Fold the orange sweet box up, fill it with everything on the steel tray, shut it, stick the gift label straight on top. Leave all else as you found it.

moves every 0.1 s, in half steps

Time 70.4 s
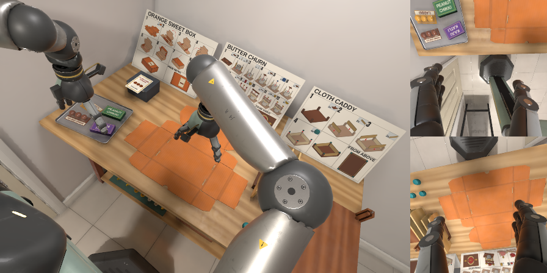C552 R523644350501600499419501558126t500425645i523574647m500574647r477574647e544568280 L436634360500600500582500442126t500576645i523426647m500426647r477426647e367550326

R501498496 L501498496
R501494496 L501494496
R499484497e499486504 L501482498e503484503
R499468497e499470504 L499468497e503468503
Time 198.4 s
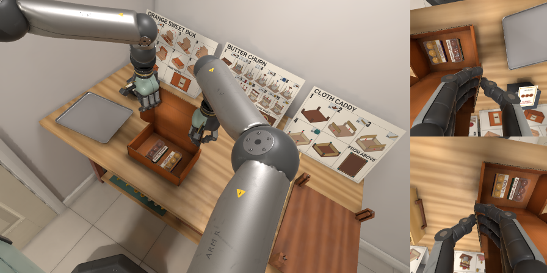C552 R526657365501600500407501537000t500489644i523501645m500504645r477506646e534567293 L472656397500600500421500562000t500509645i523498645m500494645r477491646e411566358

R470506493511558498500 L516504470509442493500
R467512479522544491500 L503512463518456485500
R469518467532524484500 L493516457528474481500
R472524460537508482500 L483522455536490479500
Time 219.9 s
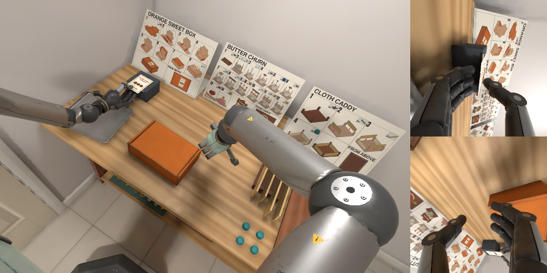C552 R541665365502593538421525444045t500468645i523530647m500530647r477530646e560563274 L446689447550515585507401513016t500517645i523484646m500484646r477485646e374620352

L510500512t500496499i500501500m500501500r500501500
Lt500499500i500501500r500501500
L499496497i500501500m500500501r500501500
Lt500497499i500502500m500501500r500502500
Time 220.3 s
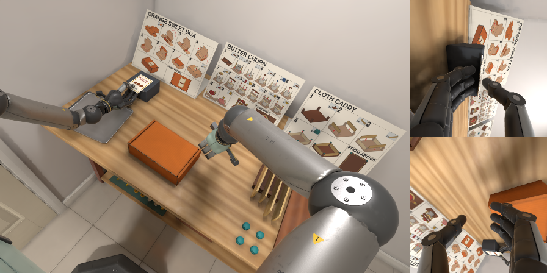C552 R541665365502593538421524444045t500468645i523530647m500530647r477530646e560563274 L447689449550511586505401509014t500516644i523485646m500484646r477485646e378623351

Lt500498500i500502500m500502500r500502500
Lt500496500i500504500m500505500r500505500
Lt500497501i500505500m500505500
Lt500497501m500505500r500505500
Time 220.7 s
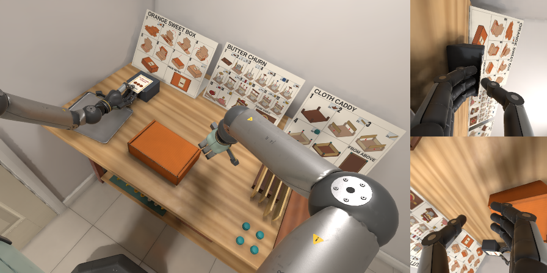C552 R541665365502593538421524444045t500468645i523530647m500530647r477530646e560563274 L447690449550511586505401509008t500513645i523488646m500487647r477489647e378624351

Lt500496500i500505500m500505500r500505500
Lt500501500i500505500m500505500r500505500
Lt500501500i500505500m500505500r500505500
Lt500498500i500500499m500501500r500500499
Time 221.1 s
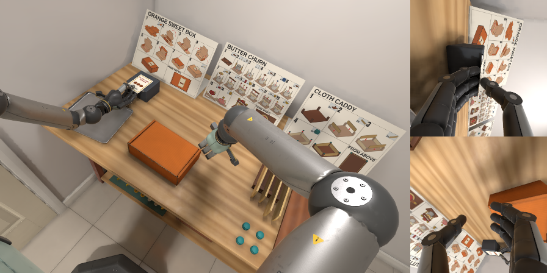C552 R541665365502593538421525444045t500468645i523530647m500530647r477530646e560563274 L447690449550511586505401509002t500512645i523494647m500493647r477494647e378624351

Lt500494498i500501499m500501499r500501499
Lt500492497i500501499m500501499r500501499
hold
Lt500494498
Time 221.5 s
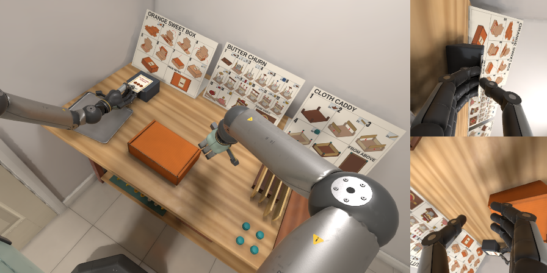C552 R541665365502593538421525444045t500468645i523530647m500530647r477530646e560563274 L447689449550511586505401509000t500510645i523495646m500494646r477495646e378623351

R500498500501498498500t500502500i500498500m500498500r500499500 L501496496
R497498509498484493500i500499500m500499500 L501478492
R491498518499470487500t500509498i500495499m500496499r500496499 L501458485e479464509
R487498523497464484500t500503500i500497500m500498500r500498500e475510527 L512448468495502502500t500497499m500505498r500501500
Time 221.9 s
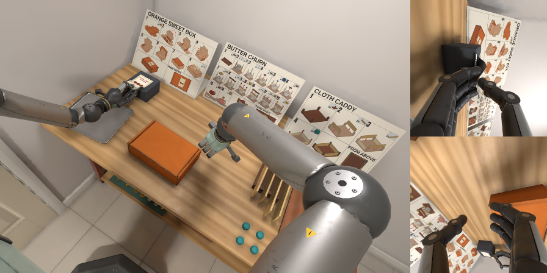C552 R540665367503593537429528435041t500470645i523529647m500529646r477529646e557562276 L447685449550511586506401510000t500507644i523495645m500491647r477495645e375619352

R488496521497462484500t500505500i500495500m500495500r500496500e475512527 L524446447488502508500m500506497
R490498522497460484500i500496501r500496501e471508527 L535444428482504513500
R492498522497462484500t500504500i500495500m500496500e468506529 L545446414478506513500
R489498524497462484500t500504500i500495500m500496500r500496500e471512527 L549448407478506513500
